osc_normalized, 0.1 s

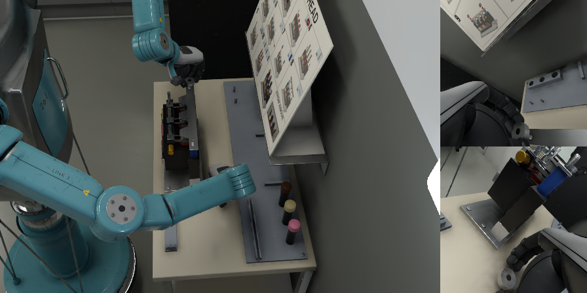R 528 -135 17, 0 0 -100, -13 99 0, 41, tips 15 19 124, 23 75 125, 6 75 126. L 471 124 190, -2 15 -99, -77 -63 -8, 18, tips 14 -28 124, 24 -61 125, 6 -60 125. Base. Camera 447 -846 1075, 7 64 -77, 100 -9 2

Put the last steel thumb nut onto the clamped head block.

[0.000, 0.000, 0.000, 0.000, 0.000, 0.000, 0.17, 0.000, 0.017, 0.000, 0.000, -0.007, 0.000, 0.000, -0.020, -0.005, 0.000, 0.000, 0.000, 0.000, 0.000, 0.000, 0.92, 0.000, 0.000, 0.000, 0.000, 0.000, 0.000, 0.000, 0.000, 0.000, 0.000, 0.000, 0.000]
